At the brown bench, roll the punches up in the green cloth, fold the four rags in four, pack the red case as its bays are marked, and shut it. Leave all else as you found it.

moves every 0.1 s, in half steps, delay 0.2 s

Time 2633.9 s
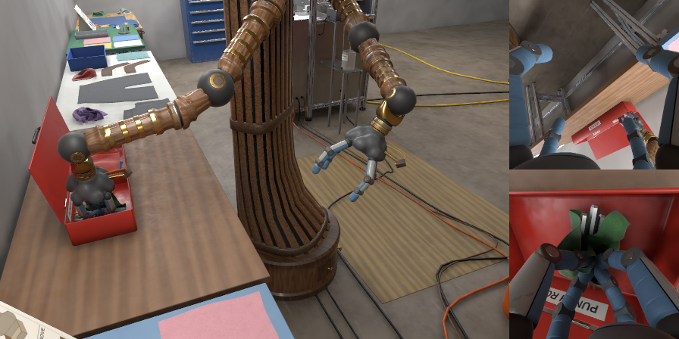C531 R371674490489594532456524413007t500483675i510499672m500509673r490500673e469586518 L558651490443581485529502404159t500589679i590500679m500410679r410500679e595572603

Ri481501488
hold
Rr519500487
hold
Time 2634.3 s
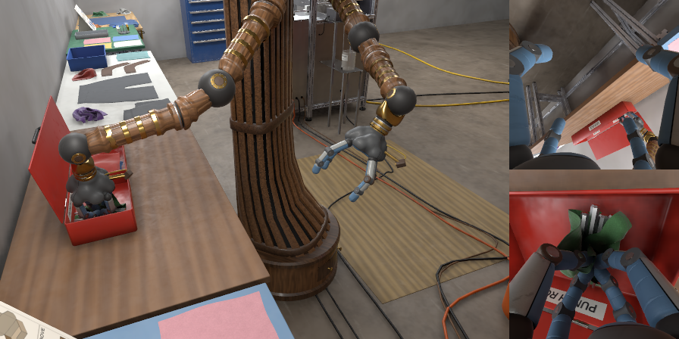C531 R372674490488594532456524413007t500483675i510499673m500510673r490500673e469586518 L558651490443581485529502404159t500589679i590500679m500410679r410500679e595572603

R500498504498500499500
R500498504493500497500
R501500503489500496500
R501500503489500496500
R501500503489500496500
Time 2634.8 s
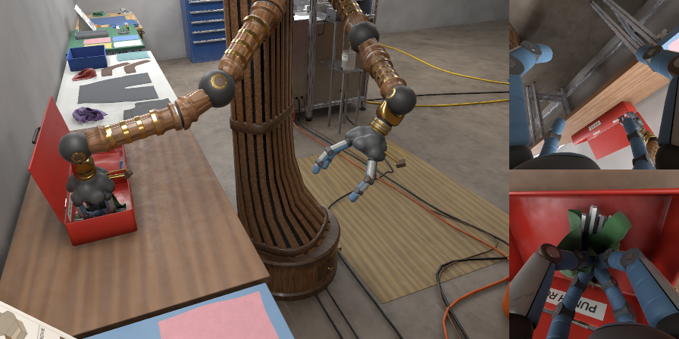C531 R372674490489595530456522413007t500483675i510499673m500510673r490500673e470587518 L558651490443581485529502404159t500589679i590500679m500410679r410500679e595572603

R502502501487500495500
R500500500489500496500e493490497
R500498500491500496500
R500496500491500496500
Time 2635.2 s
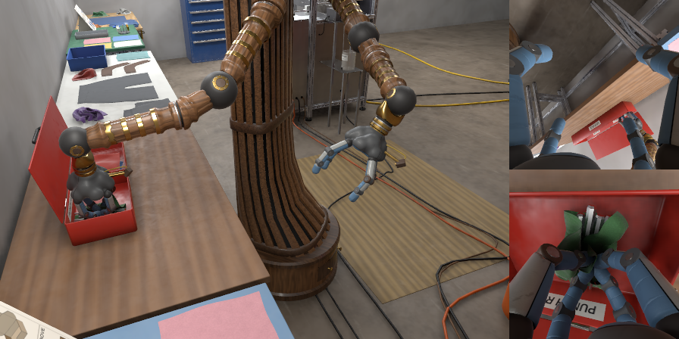C531 R372675489492597521457516411007t500483675i510499673m500510673r490500673e471588519 L558651490443581485529502404159t500589679i590500679m500410679r410500679e595572603

R501498503491500495500
R502496501491500496500
R502496501491500496500
R502498501491500496500
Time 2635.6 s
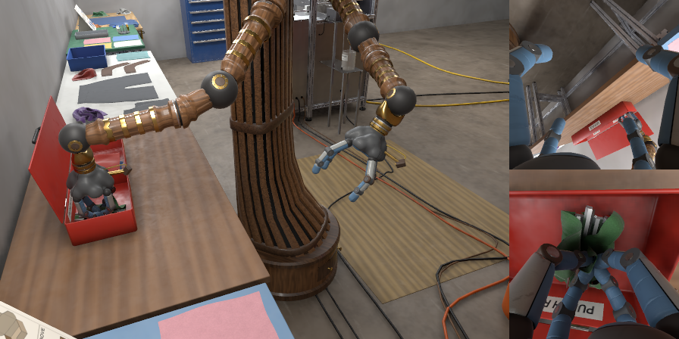C531 R372675488495599515458511410007t500483675i510500673m500510673r490500673e471587518 L558651490443581485529502404159t500589679i590500679m500410679r410500679e594571603

R500496500491500496500
R500496500493500497500t500513492i482500488m500482488r518500488
R500496500493500497500t500512493i483500489m500483489r516500489
R502496501493500497500t500509495i487501492m500487492r512500492
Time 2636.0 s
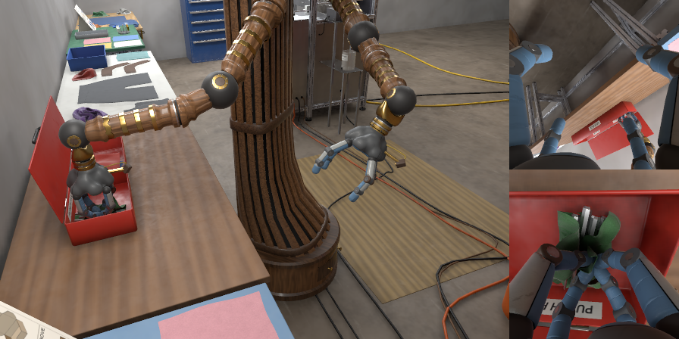C531 R373674488497600508458506409007t500483675i510500673m500510673r490500673e471587518 L558651490443581485529502404159t500589679i590500679m500410679r410500679e594571603

R502494501493500497500t500507497i491501495m500490495r509500495
R503494499494500498500t500506497i492501496m500492496r507500496
R500494500494500498500t500502500i500501500m500500499r500501500
R500494500493500497500t500495502i510501504m500510503r490500504
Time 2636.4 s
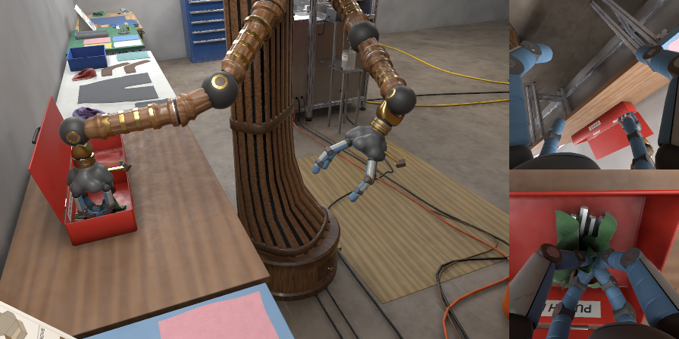C531 R373674487499600502458502409008t500483676i510499674m500510674r490500673e472587518 L558651490443581485529502404159t500589679i590500679m500410679r410500679e594571603

R500494500493500497500t500494502i513500504m500513504r486500505
R503492499494500498500t500493502i512500504r487500504
R503488499t500497501r493500502
R503486499t500498501m500503501
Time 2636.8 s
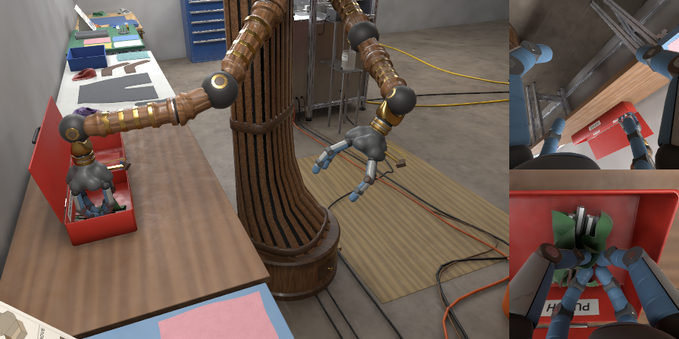C531 R373673486501600498458498409020t500479678i518500677m500518677r482500677e472587518 L558651490443581485529502404159t500589679i590500679m500410679r410500679e594571603

R501486498
R501486498
R501484498
R500488500t500501500
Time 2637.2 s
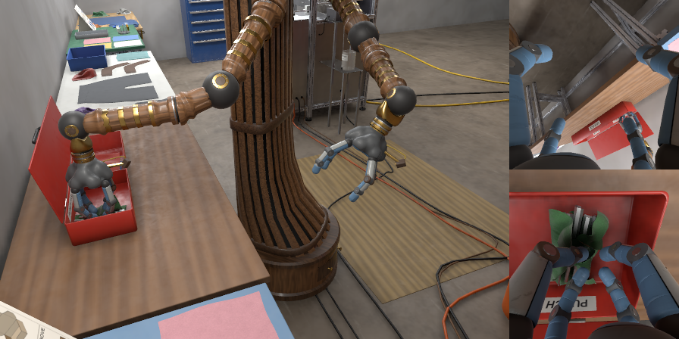C531 R374671485501600497458497409030t500475679i525500679m500524679r476500679e472587517 L558651490443581485529502404159t500589679i590500679m500410679r410500679e594571603

hold
hold
R501498503
hold
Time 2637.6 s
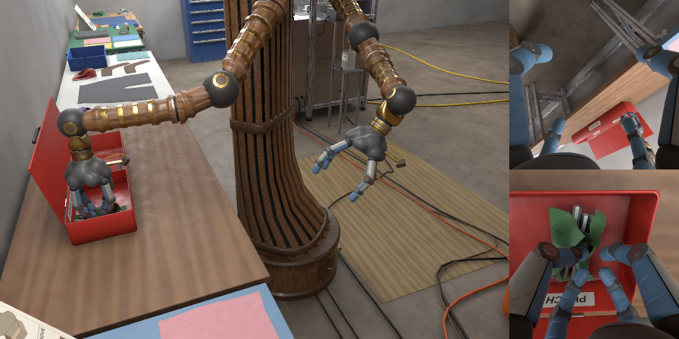C531 R374669484501600497458497409029t500475679i525500679m500524679r476500679e472586517 L558651490443581485529502404159t500589679i590500679m500410679r410500679e594571603

hold
R499492502t500499500i501500500m500502500r499500500
R500486500t500498500i502500500r498500500
R502478501
R504474501502500501500t500498500i502500500m500502500r498500500
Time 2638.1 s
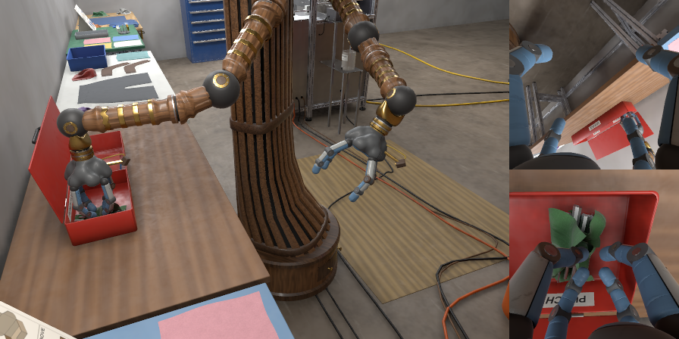C531 R374668484501600497458497409030t500475679i525500679m500525679r475500679e473586516 L558651490443581485529502404159t500589679i590500679m500410679r410500679e594571603

R504472501504500501500
R502472501t500498500i502500500m500502500r498500500
R502472501504500500500
R501472503504500501500t500498500i502500500m500503500r497500500
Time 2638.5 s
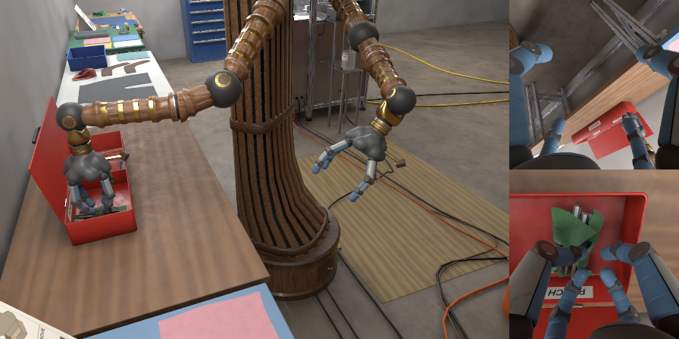C531 R374663484500600498458498409034t500473679i527500679m500527679r473500679e474585515 L558651490443581485529502404159t500589679i590500679m500410679r410500679e594571603

R504474501505500504500t500496500i504500500m500505500r495500500
R507478503508500507500t500498500i503500500m500503500r497500500e518496487
R507478503510500508500t500493500i507500500m500507500r493500500
R508476501509500510500t500498500i503500500m500502500r498500500
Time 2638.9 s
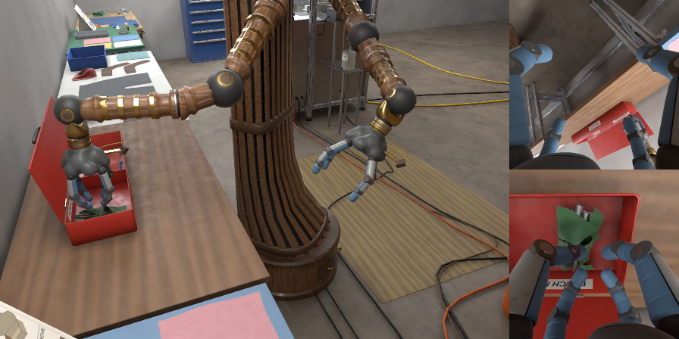C531 R375657484499600501458500409040t500470679i529500679m500530678r470500678e476585513 L558651490443581485529502404159t500589679i590500679m500410679r410500679e594571603

R507476503509500510500t500493500i507500500m500507500r493500500
R508476501509498510500t500498499i503500500m500503500r497500500
R506476500510498508500t500493500i507500500m500507500r492500500
R508478501508500507500t500498500i503500500m500502500r497500500
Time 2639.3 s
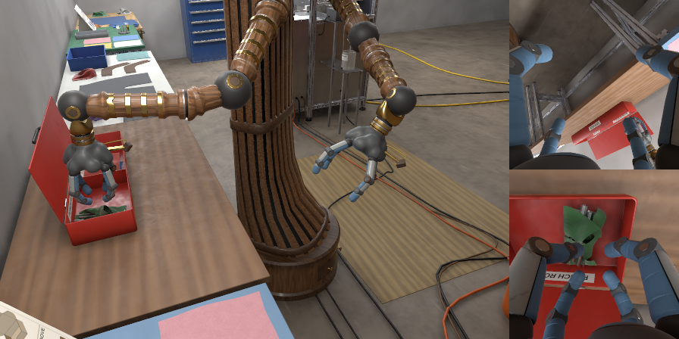C531 R377653484492599508458503409050t500465679i535500679m500535678r465500678e482586511 L558651490443581485529502404159t500589679i590500679m500410679r410500679e594571603

R507482503507500509500t500493500i507500500m500507500r493500500
R508486501507498509500t500497500i503500500m500503500r498500500
R508490501508498507500t500493500i507500500m500508500r493500500
R507490503506500507500t500498500i503500500m500503500r497500500
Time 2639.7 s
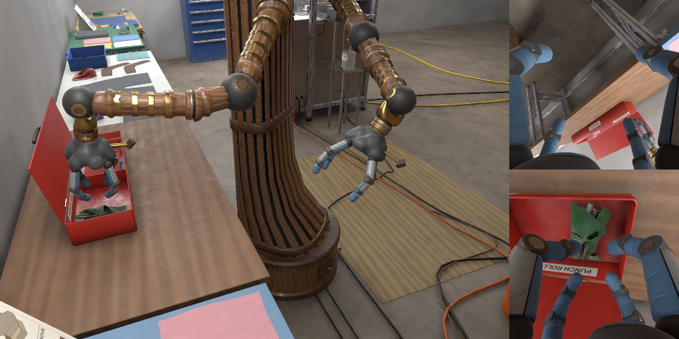C531 R378648483485598514458506409062t500459679i541500679m500540678r459500678e486587510 L558651490443581485529502404159t500589679i590500679m500410679r410500679e594572603

R507490503506500507500t500493500i507500500m500507500r492500500
R507490503508498507500t500498500i503500500m500503500r497500500
R507490503508498507500t500493500i507500500m500507500r493500500
R508490501506500507500t500498500i503500500m500503500r498500500
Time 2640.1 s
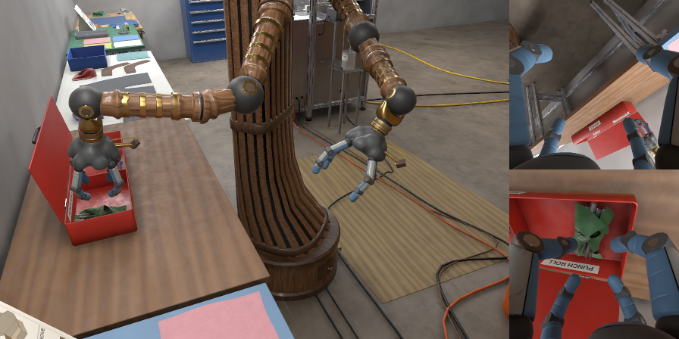C531 R380646483479596519459509409074t500453679i547500679m500547679r453500679e490589511 L558651490443581485529502404159t500589679i590500679m500410679r410500679e594572603

R508490501506500507500t500493500i507500500m500507500r493500500
R507490503508498507500t500492500i508500500m500508500r492500500
hold
hold
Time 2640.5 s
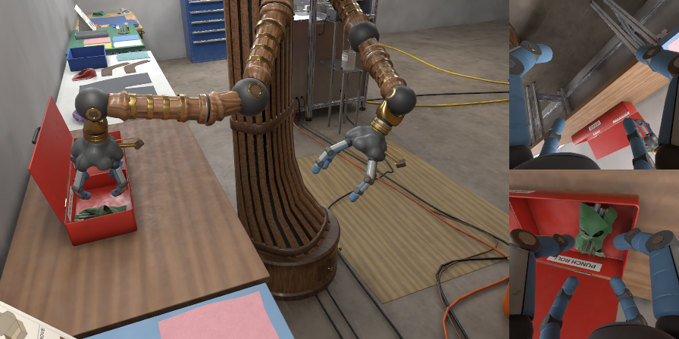C531 R381644483474594524459511410086t500447679i553500679m500553679r447500679e493591511 L558651490443581485529502404159t500589679i590500679m500410679r410500679e594572603

hold
hold
R491504512496502494500t500501500i499500500m500499500r501500500
R483510522491502490500t500504499i494500499m500494499r506500499
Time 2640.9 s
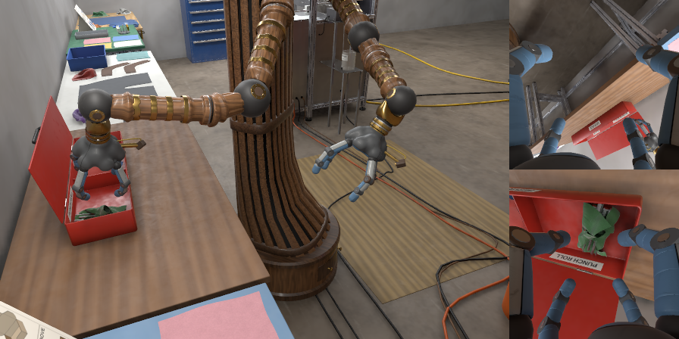C531 R382644483472593526459513410100t500440679i559500679m500559679r440500679e494592511 L558651490443581485529502404159t500589679i590500679m500410679r410500679e594572603

R479512528490502488500t500502500i498500500m500498500r502500500
R479512528490502488500t500504499i495500499m500496499r504500499
R480510525488502487500t500508499i490500498m500490498r510500498
R482510525488502487500t500500501i499500500m500500501r500500501
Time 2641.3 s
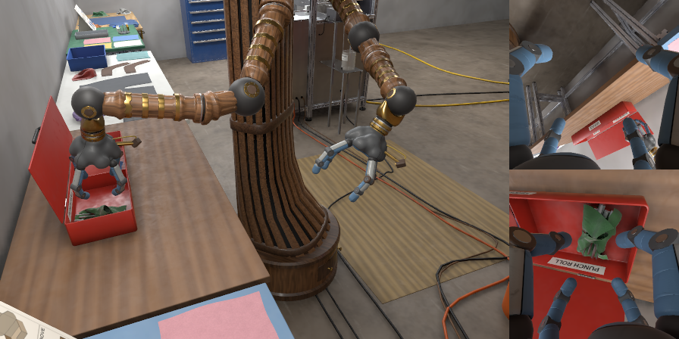C531 R379646487479596521459510409094t500443679i556500679m500556678r444500678e490591512 L558651490443581485529502404159t500589679i590500679m500410679r410500679e594572603

R482510525490502488500t500503500i496500500m500496500r504500500
R482512525489502489500t500498500i504500501m500504501r496500501
R482514525488502491500t500499500
R485514524489500494500
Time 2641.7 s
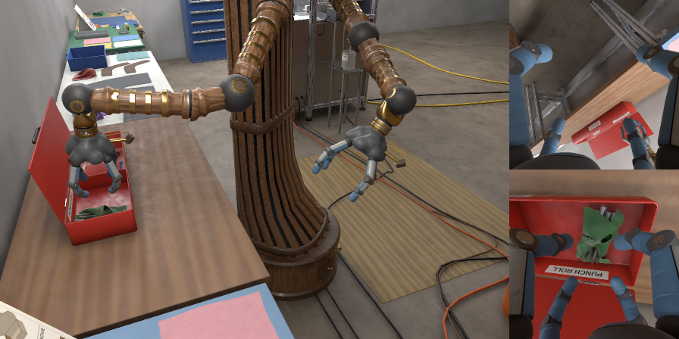C531 R375649492489598513458507409086t500447679i551500678m500552678r448500678e484588513 L558651490443581485529502404159t500589679i590500679m500410679r410500679e594572603

R485512524489500494500
R485514522489500494500i500500501e479492505
R485514522489500494500t500504499i495500499m500495499r505500499
R487514523489500494500t500501500i500500501m500499500r501500500
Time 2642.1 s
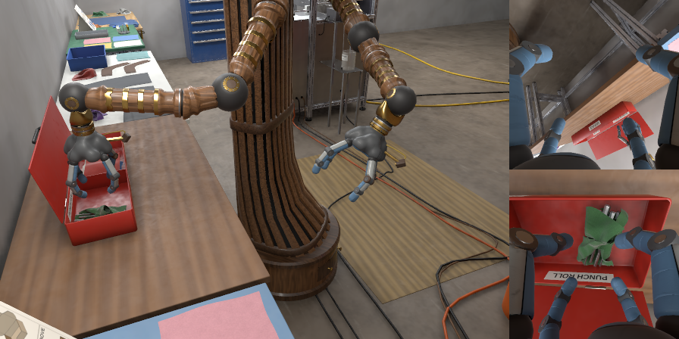C531 R372652496494600505458502409090t500445679i554500678m500555678r445500678e479588515 L558651490443581485529502404159t500589679i590500679m500410679r410500679e594571603

R486514525491500496500i501500500
R485514524489500496500r498500501
R485514522489500494500
R485512522489500494500
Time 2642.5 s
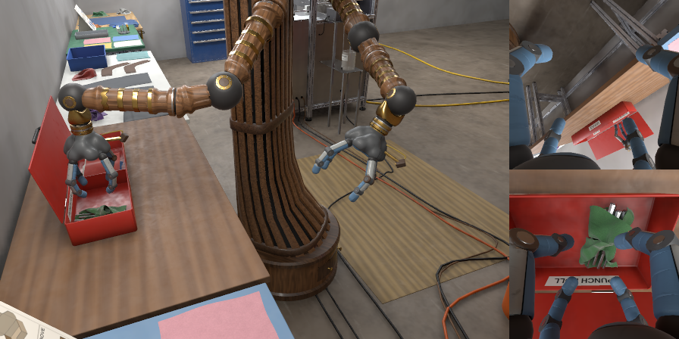C531 R369656500498600497458497409087t500447679i553500679m500553678r447500678e474587516 L558651490443581485529502404159t500589679i590500679m500410679r410500679e594572603

R487514523489500494500
R487514523489500494500
R485514522489500496500r501500500
R485514522489500496500
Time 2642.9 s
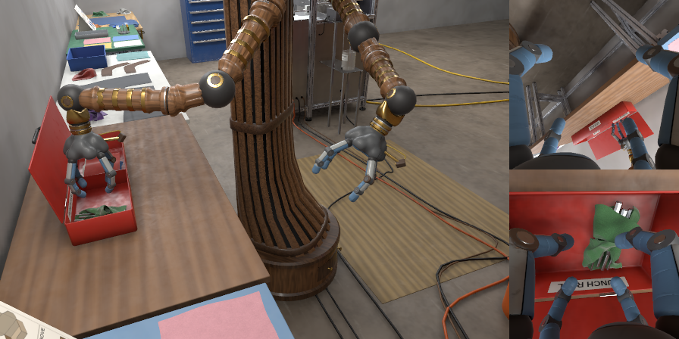C531 R366659504502599490458492410087t500447679i554500679m500553678r446500679e469587519 L558651490443581485529502404159t500589679i590500679m500410679r410500679e594571603

R487514523489500494500
R488512521491500495500
R491506514494500498500
hold
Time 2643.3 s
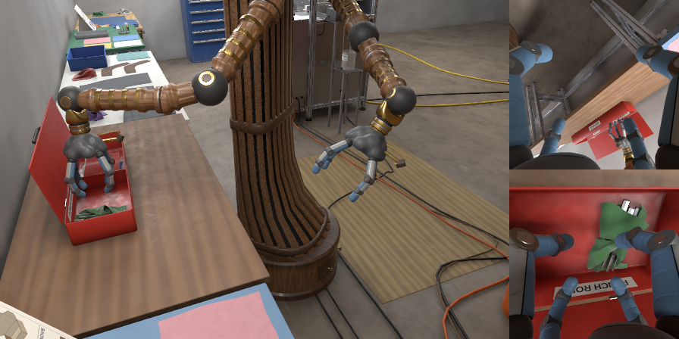C531 R364663508506598482458486411087t500447679i554500679m500553678r447500679e464587523 L558651490443581485529502404159t500589679i590500679m500410679r410500679e594571603

hold
hold
R501502503496502500500t500502500i497500500m500498500r503500500
R503504503489502500500i496500499m500497500r504500499
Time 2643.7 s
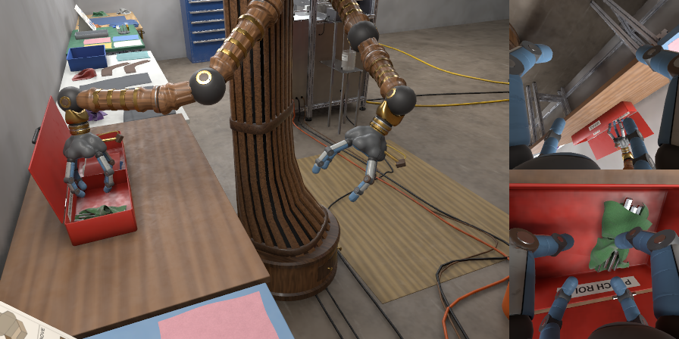C531 R363663509507598480458485411087t500447679i554500679m500553678r447500679e462586524 L558651490443581485529502404159t500589679i590500679m500410679r410500679e594571603

R503504503487502501500t500510498i485500496m500486497r514500496
R504504501488502504500t500504500i496500500m500497500r504500500
R504504501489502502500t500503500i498500501m500497501r502500501
R504504501489502502500t500502501i500500502m500499502r500500502
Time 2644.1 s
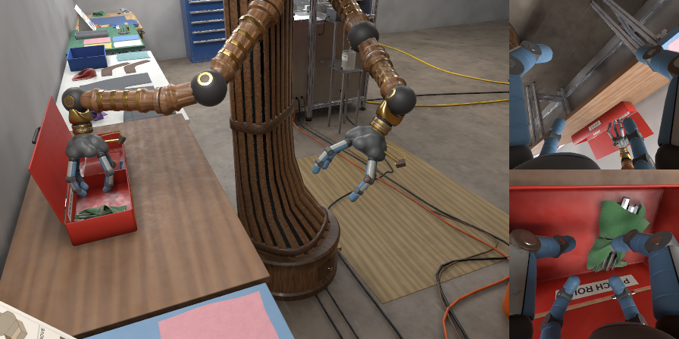C531 R363664509505596473456478413073t500453678i545500677m500546677r455500677e463588524 L558651490443581485529502404159t500589679i590500679m500410679r410500679e594571603

R501504503489502502500t500503501i497500501r503500501e503500497
R504504501487502501500t500504500i496500500m500496500r504500500
R502504501487504501500t500505500i495500500m500495500r505500500
R503504503489504502500t500505500i495500500m500495500r505500500
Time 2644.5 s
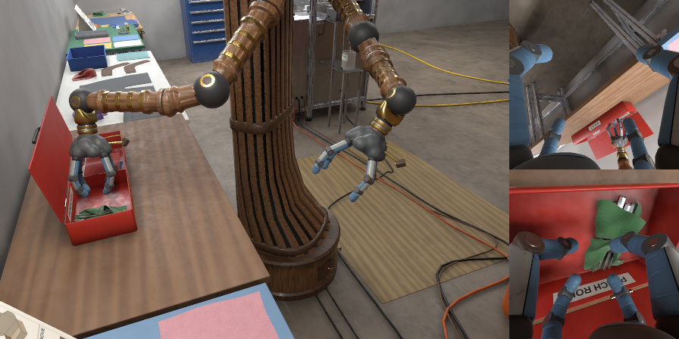C531 R364665508503594465456470416069t500455679i544500679m500544679r456500679e465589524 L558651490443581485529502404159t500589679i590500679m500410679r410500679e594572603

R504504501488502504500t500504500i495500500m500495500r504500500
R504504501488502504500t500505500i495500500m500495500r505500500
R502504501489502502500t500505500i495500500m500495500r505500500
R502504501487502501500t500504500i495500500m500495500r505500500
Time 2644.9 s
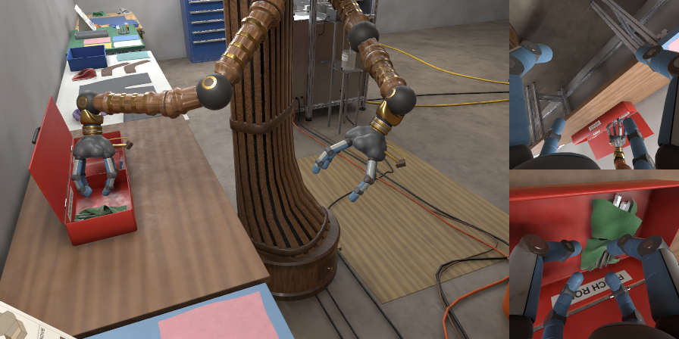C531 R365666508500590457455461420058t500461679i539500679m500539679r461500679e467591524 L558651490443581485529502404159t500589679i590500679m500410679r410500679e595572603

R504504501487502501500t500505500i495500500m500495500r505500500
R504504501489502502500t500504500i495500500m500495500r505500500
R501508503493502502500t500504499i494500498m500494498r506500498
R502512501t500509496i486500494m500486494r514500494
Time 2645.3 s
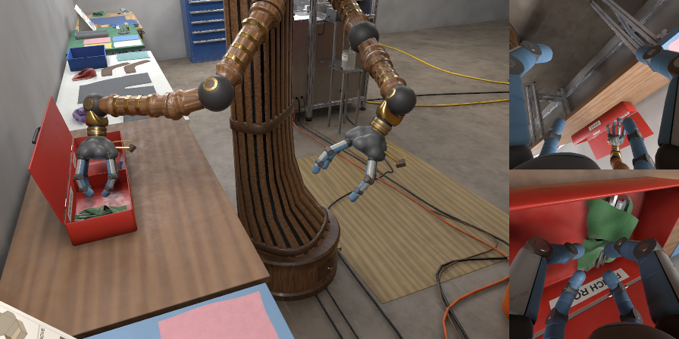C531 R365667507498586449454454424046t500467679i533500679m500533679r467500679e468592525 L558651490443581485529502404159t500589679i590500679m500410679r410500679e594572603

R502514501t500501500i499500500m500499500r501500500
R501514503t500502499i496500499m500496499r504500499
R501514503t500497502i506500503m500506503r494500503
R501514503t500500501i499500500m500499500r501500500
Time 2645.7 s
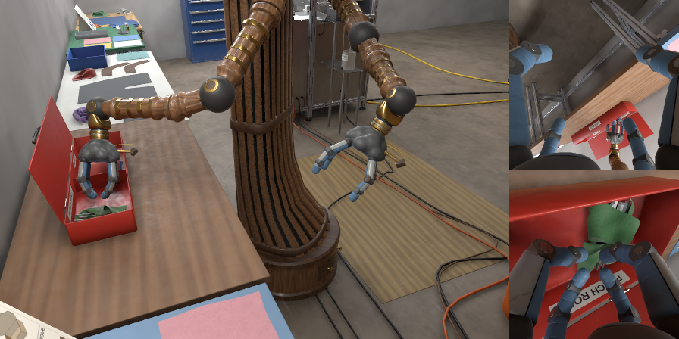C531 R366670506497585447454452425033t500473677i525500676m500525676r475500676e468593525 L558651490443581485529502404159t500589679i590500679m500410679r410500679e594572603

R501514503t500498502i504500502m500504502r496500502
R501514503
R502512501i502500501m500502501r498500501e496496500
R501512503
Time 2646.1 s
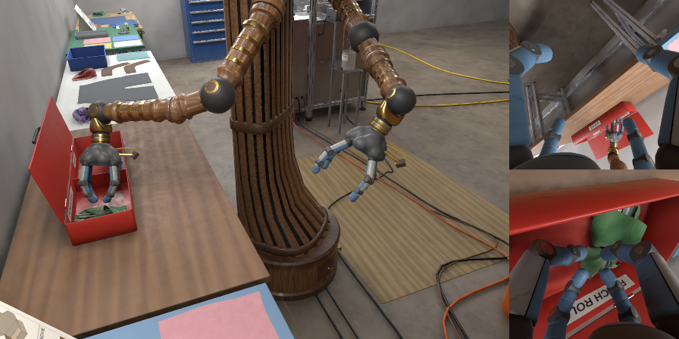C531 R366674506497585447454452425036t500471679i527500678m500527678r473500678e469594526 L558651490443581485529502404159t500589679i590500679m500410679r410500679e594572603

R499512502
R501514503
hold
hold
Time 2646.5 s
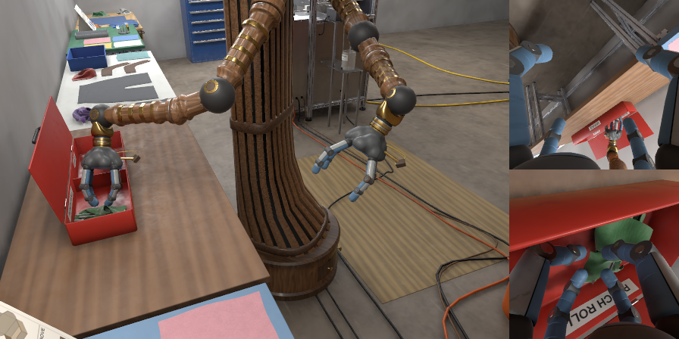C531 R366677506497585447454452426038t500471679i529500678m500528679r472500678e468594527 L558651490443581485529502404159t500589679i590500679m500410679r410500679e594571603

R499500502
hold
Rt500501500
R496500499
R495500496
R493498495
R495498496t500499500
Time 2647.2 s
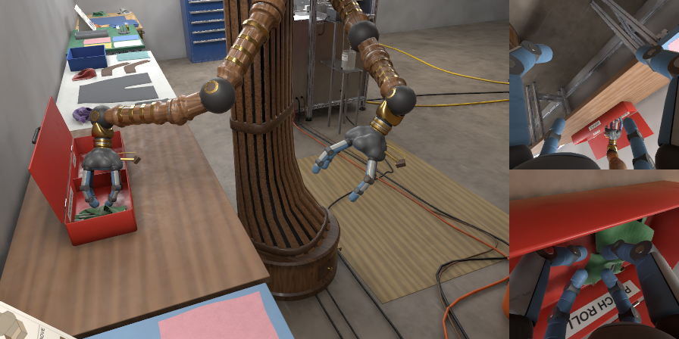C531 R366678506497585447454452425037t500472679i529500678m500528679r472500678e468595527 L558651490443581485529502404159t500589679i590500679m500410679r410500679e594571603

R495498496
R495498496t500500501i499500500m500499500r501500500
R496498494t500503499i496500498m500496498r504500498
R496500494t500506498i492500497m500492497r508500497
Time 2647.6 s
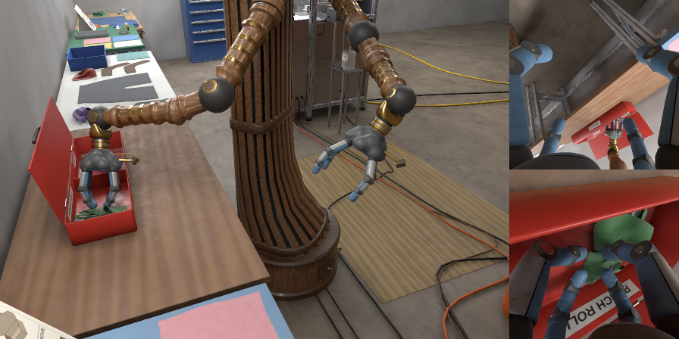C531 R365677505497585447454452425037t500472678i529500678m500528679r472500678e467594527 L558651490443581485529502404159t500589679i590500679m500410679r410500679e594571603

R493500495t500499500i500500501m500500501r500500501
R495498496
R495498496t500497501
R494498498
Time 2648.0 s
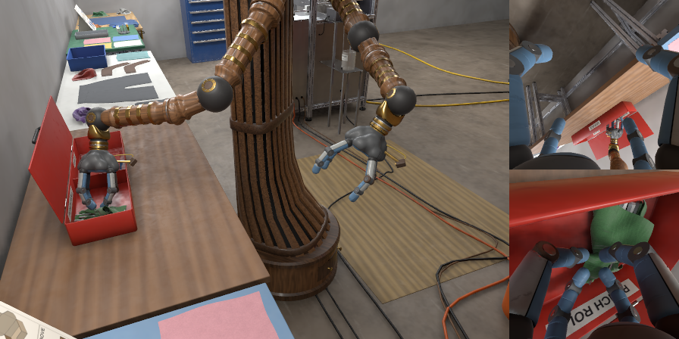C531 R364678503497585447454452425028t500476678i524500677m500524677r476500677e466594528 L558651490443581485529502404159t500589679i590500679m500410679r410500679e594571603

R496498500
hold
hold
R499498502t500502500i499500500m500499500r501500500
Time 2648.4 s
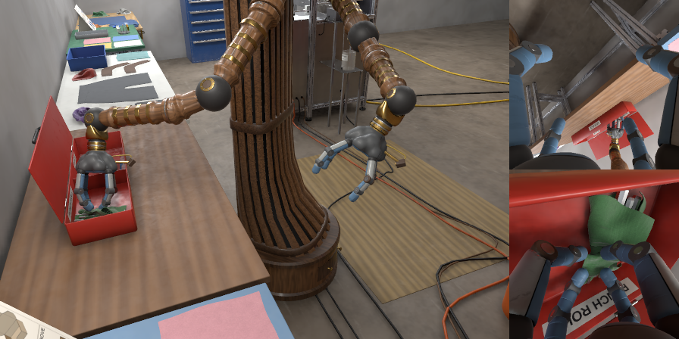C531 R363677502497585447454452425035t500473679i527500679m500527679r473500679e466593528 L558651490443581485529502404159t500589679i590500679m500410679r410500679e594571603

R498498499t500503498i494500497m500494497r506500497
R496498499t500509496i486500493m500485493r514500493
R496498499t500514493i478500488m500478488r522500488
R496498499t500517491i475500485m500475485r525500485
R496498499i482500489r518500489
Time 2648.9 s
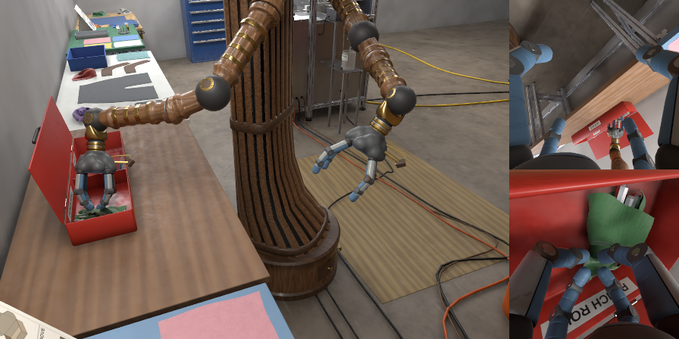C531 R363677501497585447454452426018t500479676i518500674m500517675r482500674e465593528 L558651490443581485529502404159t500589679i590500679m500410679r410500679e594571603

R498498499t500510494m500486491r513501492
R498496499r512502493
Ri484500491m499485491
R497496501
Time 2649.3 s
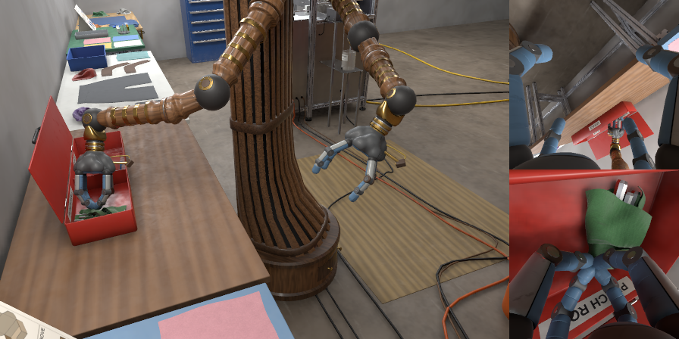C531 R362677500497585447454452426005t500485673i511500671m501510671r493498669e465592528 L558651490443581485529502404159t500589679i590500679m500410679r410500679e594571603

Rt500510494r512502492
R499496502t500511494i484500490m500484490
R499496502r513502492
Ri483500489
